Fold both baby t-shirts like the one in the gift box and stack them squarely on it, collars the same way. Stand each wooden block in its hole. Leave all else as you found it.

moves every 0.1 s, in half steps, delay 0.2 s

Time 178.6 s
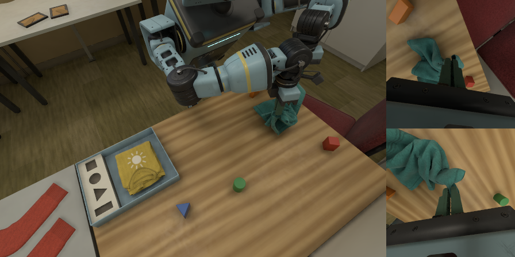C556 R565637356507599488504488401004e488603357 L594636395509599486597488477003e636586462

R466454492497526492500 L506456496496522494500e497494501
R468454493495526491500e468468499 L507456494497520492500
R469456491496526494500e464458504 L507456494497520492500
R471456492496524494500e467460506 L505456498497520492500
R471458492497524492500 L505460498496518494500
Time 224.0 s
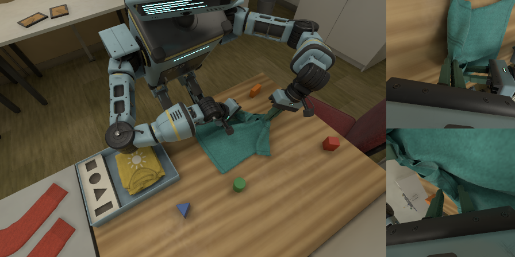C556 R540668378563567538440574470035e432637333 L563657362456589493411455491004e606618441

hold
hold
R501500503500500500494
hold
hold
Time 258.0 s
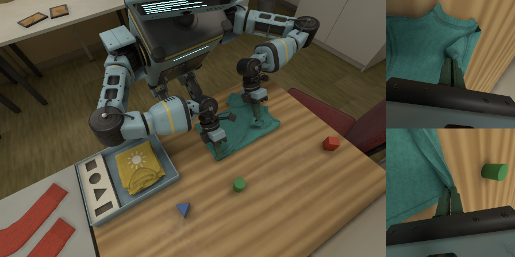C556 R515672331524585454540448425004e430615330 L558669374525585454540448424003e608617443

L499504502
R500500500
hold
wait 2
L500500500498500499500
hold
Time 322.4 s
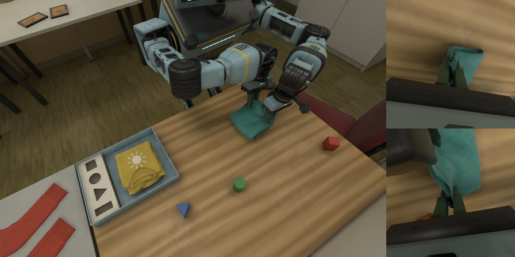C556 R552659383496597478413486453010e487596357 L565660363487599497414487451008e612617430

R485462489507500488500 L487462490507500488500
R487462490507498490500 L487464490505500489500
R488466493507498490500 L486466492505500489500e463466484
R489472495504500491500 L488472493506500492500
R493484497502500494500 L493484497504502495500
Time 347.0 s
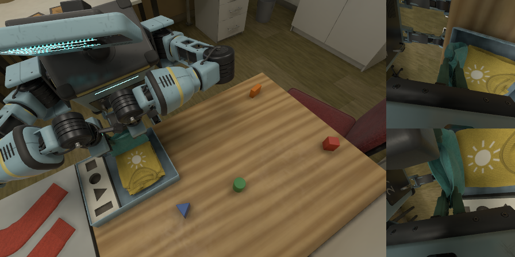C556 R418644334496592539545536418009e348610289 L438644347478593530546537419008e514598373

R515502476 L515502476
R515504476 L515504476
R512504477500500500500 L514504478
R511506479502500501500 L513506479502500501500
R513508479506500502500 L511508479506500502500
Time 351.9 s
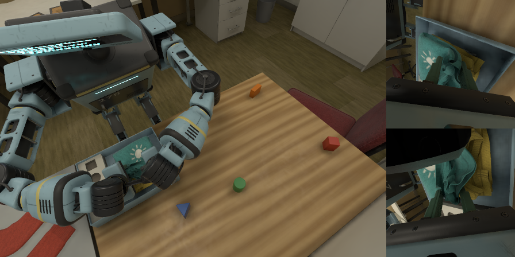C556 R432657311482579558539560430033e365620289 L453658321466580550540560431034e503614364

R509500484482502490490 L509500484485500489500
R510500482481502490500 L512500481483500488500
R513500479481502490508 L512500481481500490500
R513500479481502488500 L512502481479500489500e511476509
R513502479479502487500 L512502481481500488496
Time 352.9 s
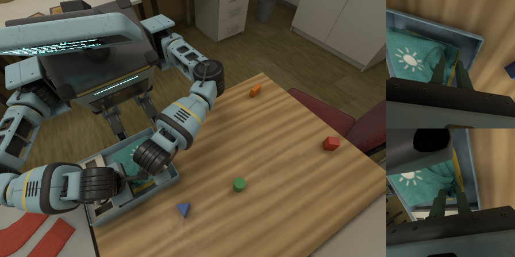C556 R438658301500596530545526415021e361615289 L459659311484597520549526417022e506606366

R510502482486500492500 L511502485486500492500
R505492489490500493500 L507494490490500493500
R504482495493502495500 L502484494493500495497
R503470497494502498500 L502470496495500496500
R501462498496500498500 L501462498496500498500
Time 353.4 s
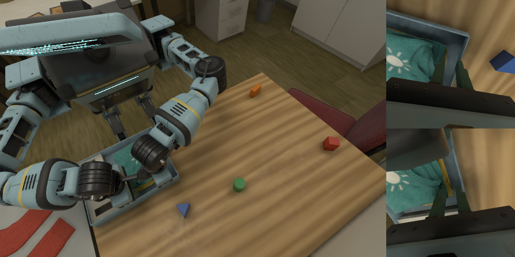C556 R441658296508598517546511412021e359614288 L461658307492599507551511415022e508603367

R501460498 L501460498496500498500
R501464498498500499500 L501464498e496474505
R500478500 L500478500
R500494500
hold
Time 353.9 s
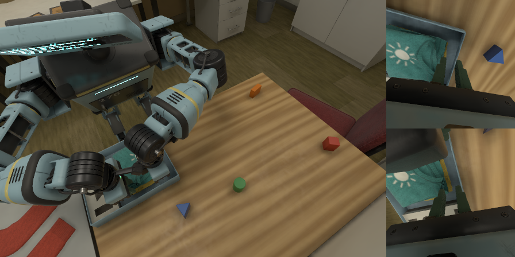C556 R441649296510599514546508411021e360610289 L462649306493600504551507414019e507598368

hold
R510498496497502501503 L520496498499496497506
R522496490495506502510 L543492496497492497512
R530496487495508502500 L561492495497490497500
R533496484495508502507e533486505 L567492496497488497507
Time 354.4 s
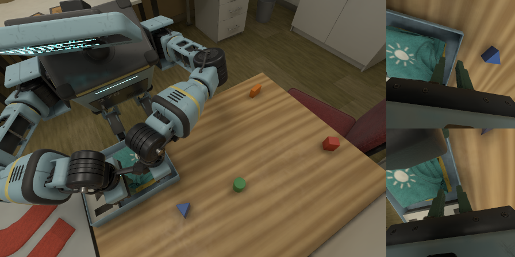C556 R443648294509599512544507410031e362608289 L466648306495600503554506416031e509597370

R536498483494510504500e538484508 L571492496498488495500
R538496483494510504507 L574494495498488495507
R540496482494510504500 L574494495498486495500
R538500482494512504504 L574496495500484496505e517492520
R538500483494510504500 L570498495499486497500
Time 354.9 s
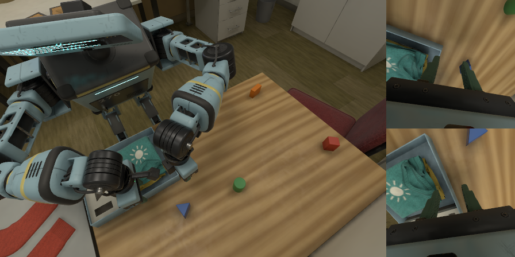C556 R452647290507600507536504407045e371606291 L484646304498600501563502422045e514596374

R537498485495510502503 L565498495499486497503
R537502485497510501500 L562502496499486497500
R534506486497508501503 L558506496500488500503
R535510489497508503500 L556512496500488500500
R538512488498508504503 L556516496500486500503
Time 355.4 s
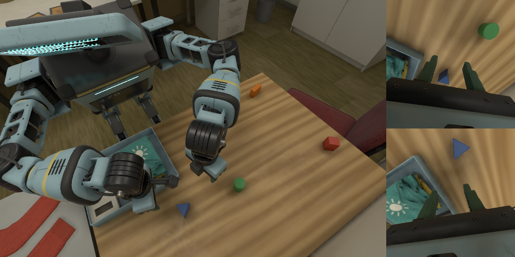C556 R462647286504600503527501404056e383604294 L502646303500600500573500431056e519596378

R538516488499508502500 L556518496498486499500
R535520489497508501500 L555520497498486499500
R534522491497508501500 L553524499501486498500
R534522491499508502503 L549524497501486498504e500510496
R533522490499508502500 L544524495500488500500e497506497
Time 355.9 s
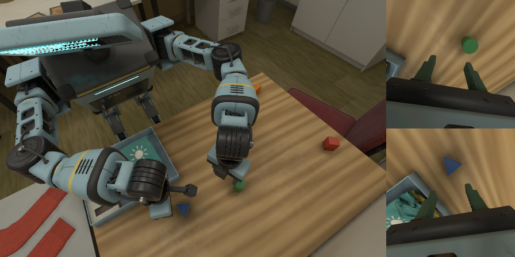C556 R472652283502600501519500402058e395606300 L517651302500600500581500441059e521600379

R527522492499508502500 L538524497500490500500e499512497
R525520493499506502500 L533522499500490500500
R519518495 L527520498498492499500
R512508498498502499500 L516510498498496499500
hold
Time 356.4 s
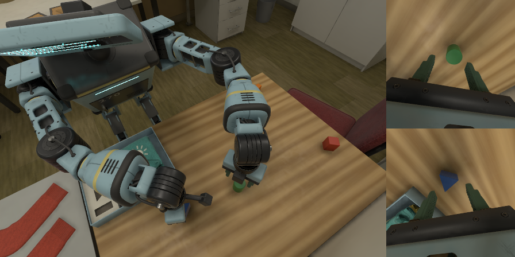C556 R480657281500600500513500401061e408609308 L528657302500600500587500450063e521604378

R501500498500500500500
hold
hold
R500506500 L500508500
R500516500500500500497 L500516500500500500497
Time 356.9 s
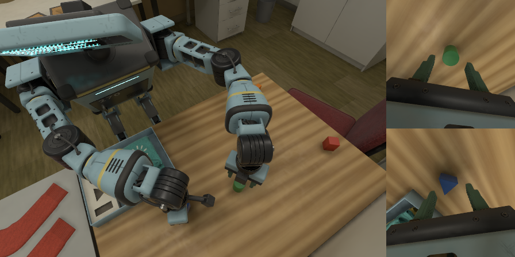C556 R481658280500600500512500401061e410609310 L529658301500600500587500451063e521605378

R501524503 L500522500
R503526503 L501524498500500500497
R502526501 L501526498
R502526501499498502497 L500526500
R502522501 L500524500
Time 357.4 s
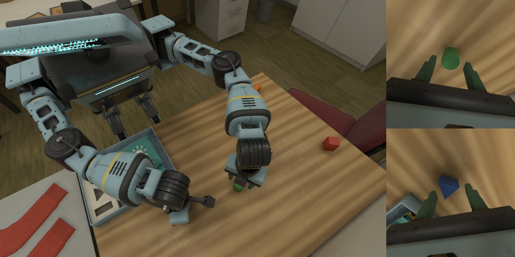C556 R482663281500600500512500401058e410612310 L529663301500600500587500451057e521607378

R503518503 L502518501
R501510503 L500510500
R500504500
hold
R500500500500500500492 L500500500502498501491
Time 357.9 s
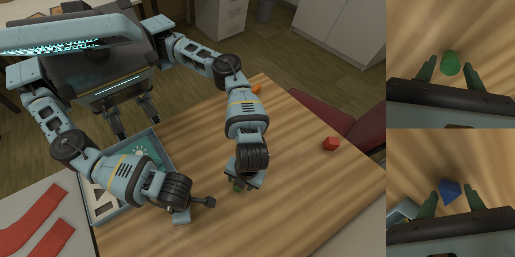C556 R482668281500600500513500401055e411615310 L529668301500600500587500451057e522610378

hold
L500500500500500500500
hold
hold
hold
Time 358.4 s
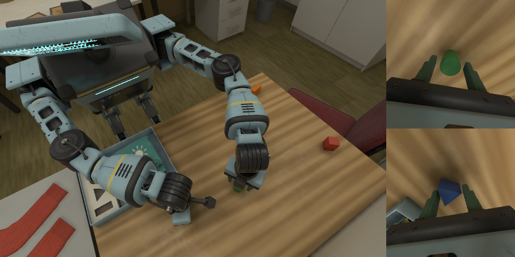C556 R482668281500600500513500401047e411615310 L529668301500600500587500451057e521610378

R500500500500500500492 L500500500500500500492
hold
hold
hold
R500500500500500500490 L500500500500500500490
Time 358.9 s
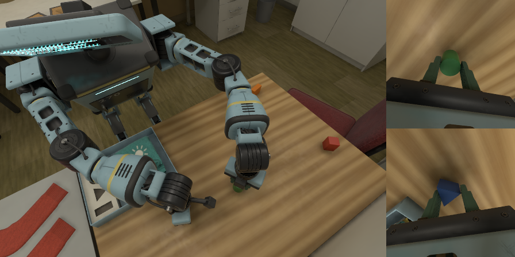C556 R482668281500600500513500401040e411615310 L529668301500600500587500452040e522610378

hold
R500500500500500500490 L500500500500500500490
L500500500500500500490
L500500500500500500490
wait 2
R500486500 L498486499
R497470501e494478498 L497472501
R494460504501502498500e489472491 L494460504
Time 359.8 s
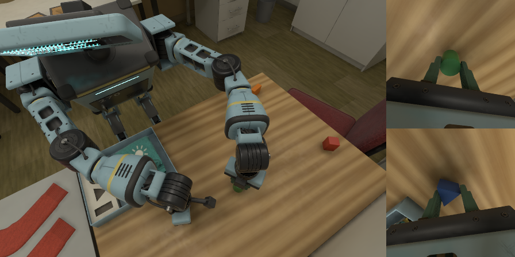C556 R482667281499600500513500401039e411614310 L529667301500600500587500452038e521610378

R492458503 L491456507
R491456505 L489456506
R490460509500502500500 L487460510
R484460513 L478460517e511472520
R475462518500502500500 L464462528e519470528
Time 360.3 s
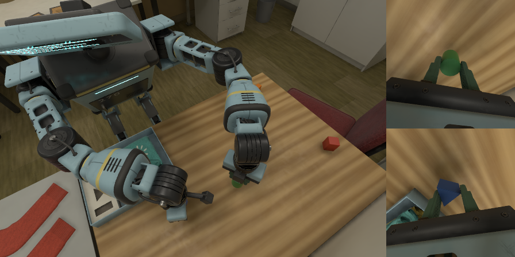C556 R480657282500600500512500401039e408609308 L527657303500600500587500451038e522605379

R464462524 L446462540e522470535
R454464532502504501500 L431464549e523472538
R448466536502504501500 L420468555e520472539
R446470540502504501500 L416472560
R449478539502504501500e445482477 L421476558e509488515
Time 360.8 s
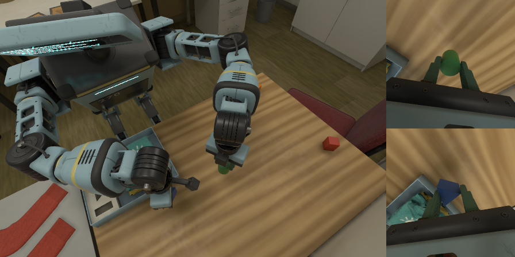C556 R469646290500600500509500400039e393603299 L511646314501600500587499451038e528596389

R449486537502504501500 L426486556e508484521
R452492536500504500500 L432494552e507482520
R455498535500504500500 L438498548e505486515
R457502536502504501500 L440502548
R457502534502504501500 L443500547
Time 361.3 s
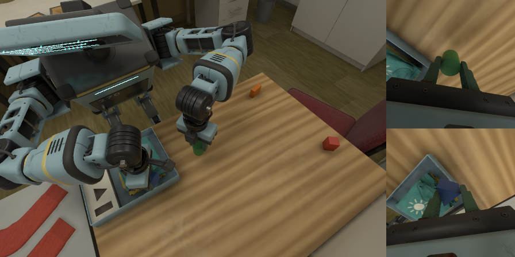C556 R456643300501600499505499400039e379600294 L492642329501600500587499451038e531591395

R457502534 L444500546
R457502534502504501500 L446498545
R460502533 L452498541e497486503
R464504528500504500500 L457500536e496488500
R468504523 L463500532e494490498
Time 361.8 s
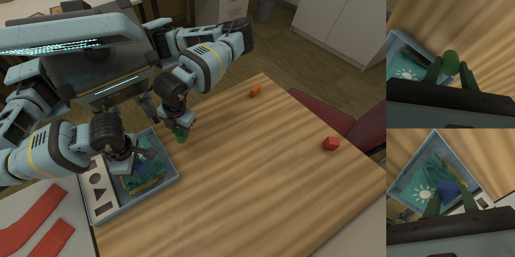C556 R444643309501600500502500400039e369600291 L477642341500600500587500451038e531589397

R474502520 L471500527e494492498
R486500512 L483500514
hold
R500500500
R500500500500502500500
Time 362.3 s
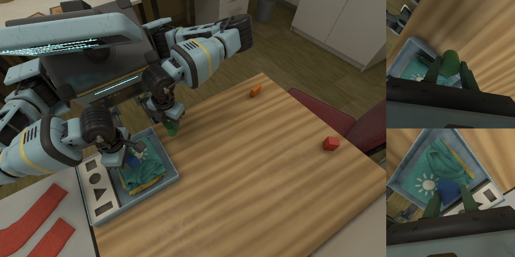C556 R438644313501600500501500400039e365600290 L471643347500600500587500451038e530587396

hold
hold
hold
B500497500
B500491500
B500484500
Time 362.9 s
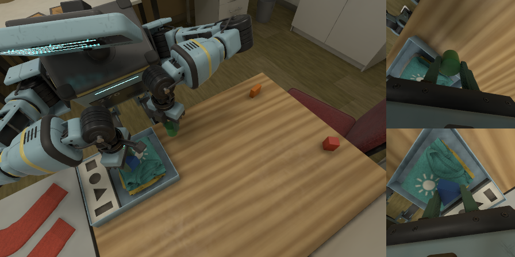C556 R438644313501600500500500400039e365600290 L471643347500600500587500451038e530587396

B500478500
B500473500
B500469500
B500467500
B500466500
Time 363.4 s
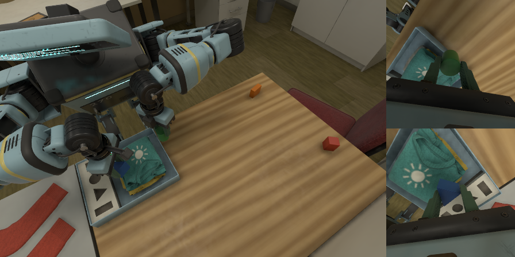C556 R429644308501600500500500400039e357600286 L461643341500600500587500451038e522587392

B500466500
B500468500
B500471500
B500475500
B500481500
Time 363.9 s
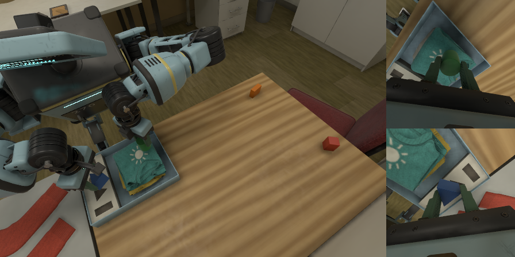C556 R413644298501600500500500400039e341600276 L445643332500600500587500451038e506587382

B500487500
B500493500
hold
hold
hold
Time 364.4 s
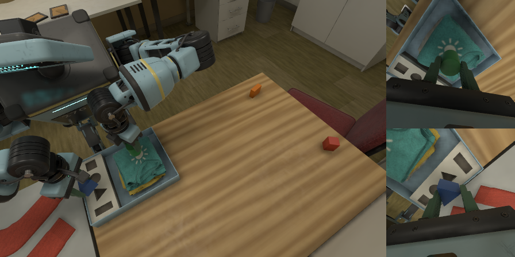C556 R406644294501600500500500400039e333600271 L439643328500600500587500451038e498587377

hold
hold
R500510500
R500522500
R500532500
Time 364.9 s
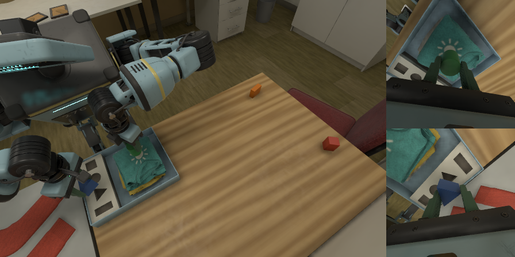C556 R407644294501600500500500400039e333600272 L439643328500600500587500451038e498587377

R500534500
R500534500
R497536501
R497532501
R500524500
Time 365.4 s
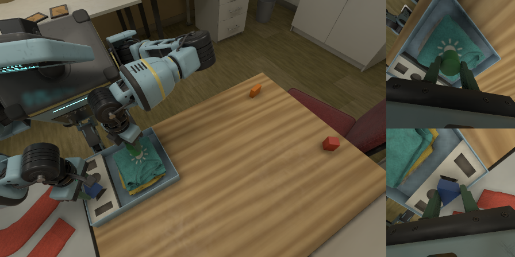C556 R407653294501600500500500400039e333605271 L439643328500600500587500451038e498587377

R502514501
hold
hold
hold
R500502500499500502500
R500506500
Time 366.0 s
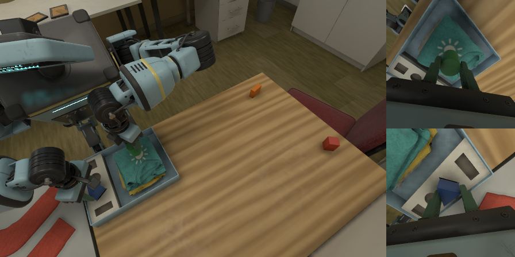C556 R406657295501600500500500400039e333608270 L439643328500600500587500451038e498587377

R502510501
R502512501
R500512500
R500510500
R500510500
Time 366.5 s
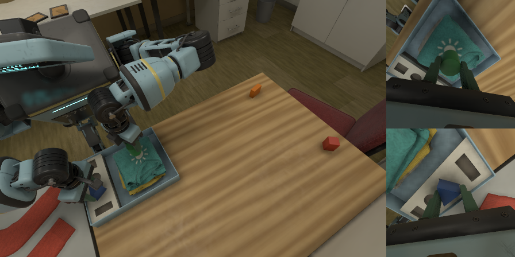C556 R407659295500600500500500400039e333609270 L439643328500600500587500451038e498587377

R500510500
R500512500
R500512500
R500500500
hold
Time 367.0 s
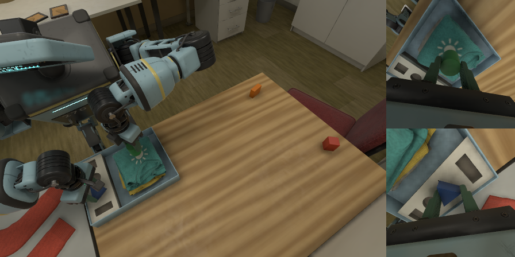C556 R407662295500600500500500400039e333610270 L439643328500600500587500451038e498587377

hold
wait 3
R500500500500500500517
hold
hold
hold
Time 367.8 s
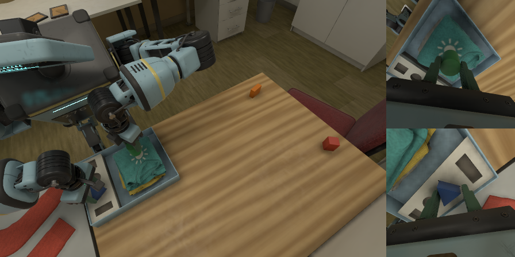C556 R407662295500600500500500400056e333610270 L439643328500600500587500451038e498587377

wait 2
R500498500
R500488500
R500476500
R500462500
R500452500
R500452500
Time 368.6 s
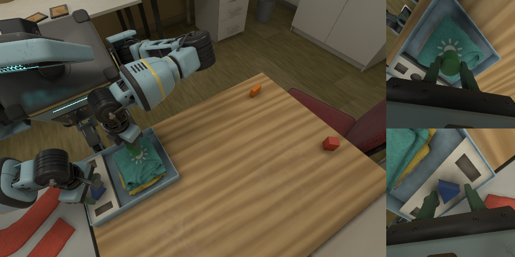C556 R407659295500600500500500400056e333609270 L439643328500600500587500451038e498587377

R500456500
R500474500
hold
R500500500
hold
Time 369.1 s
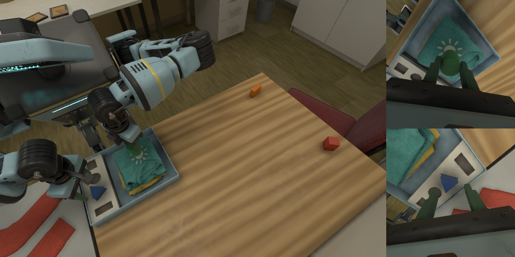C556 R407648295500600500500500400056e334604271 L439643328500600500587500451038e498587377

R498500499502498501500 L498500499
R485496494502496501500 L491500496
R471494487500492500500 L482500490
R457490484500488500500e456496496 L473500486
R449488483500486500500e449494498 L468502484
R444486478500486500500e444496500 L464502483
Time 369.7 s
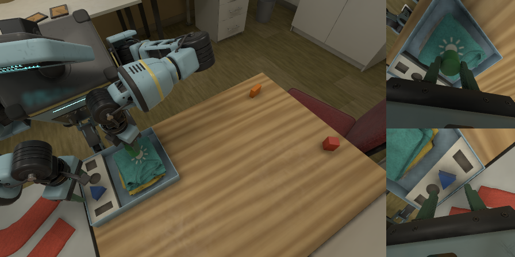C556 R404647293500600500503500400056e331604271 L437643327500600500587500451038e497587376

R438486476500486500503e436502501 L460502481
R437484475500484500500e433500504 L457502479
R437488475500482500500 L455504479
R438486476499484502500 L451504477
R438486476499484502500 L443506476
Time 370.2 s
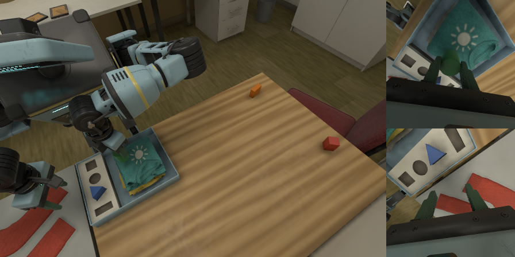C556 R388643287500600500517500401059e314604271 L427643322500600500587500451038e489586367

R442486478500484500500 L434508472e445494455
R446488479502486501500 L426512469
R455488483500490500500 L428514469
R465492485500492500500 L435514474
R482496492499494502500 L451514481
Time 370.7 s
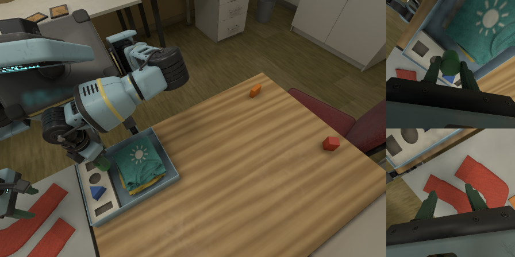C556 R372640281500600500532500405059e298605274 L410645315500600501587500451038e476585354

R494498498 L469516487
L485520494
L494522498
L500522500e501506498
L500524500e501506498
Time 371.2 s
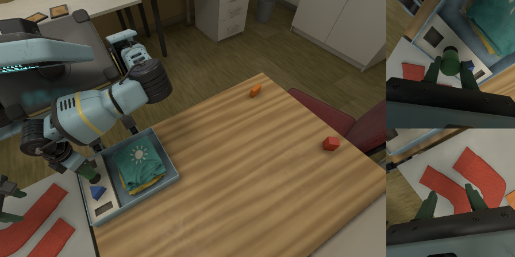C556 R367639279499600500536500407059e293606275 L398650310500600500587500451038e466588347

L500522500e499506497
L500520500
L500512500
hold
hold
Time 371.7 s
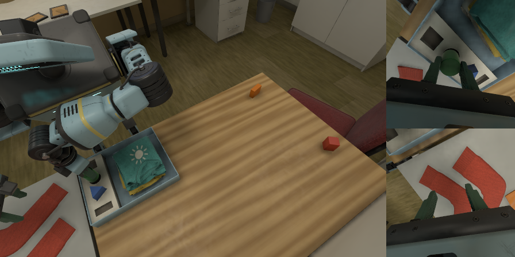C556 R367639279499600500536500407059e294606275 L398656310500600500587500451038e465590346

hold
L502502496
L502504494498502499500
L502506496
L501508498
L500510500
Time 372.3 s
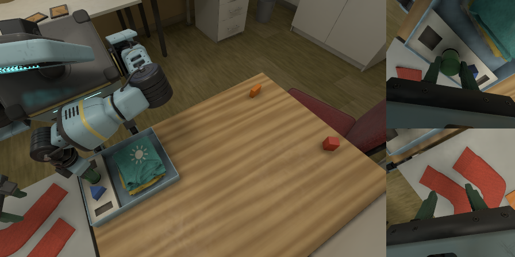C556 R367639279499600500536500407059e294606275 L399657309500600500587500451038e465591346

L500512500
L500512500
L500510500
L500510500
L500510500
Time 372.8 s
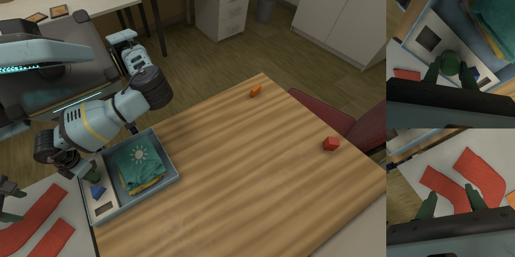C556 R367639279499600500536500407059e294606275 L399660309500600500587500451038e465592345

L500510500
L500500500
hold
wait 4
L500500500500500500516
hold
